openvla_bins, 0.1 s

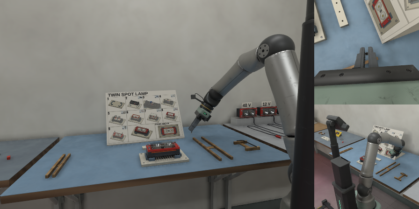R 179 126 938, -54 83 15, 8 -12 99, 7. Base. Camera 318, -3 -99 -13

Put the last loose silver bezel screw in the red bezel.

128 126 128 128 128 128 1 128 128 128
